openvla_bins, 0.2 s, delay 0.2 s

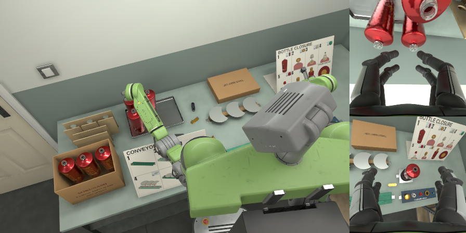R 627 -151 1209, 12 -11 99, 91 -38 -16, 126, tips 18 -74 147, 18 74 147, -18 74 147, -18 -74 147. L -242 -130 1373, -22 -6 97, -92 35 -18, 38, tips 19 27 146, 18 -27 146, -18 -27 147, -18 27 146. Base. Camera 1297, -6 -57 -82

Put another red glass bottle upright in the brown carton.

128 128 128 128 128 128 255 128 128 128 128 128 128 128 128 128 128 128 128 146 117 145 129 133 136 76 128 128 128 128 128 128 128 128 128 128 128 128 128 128 128
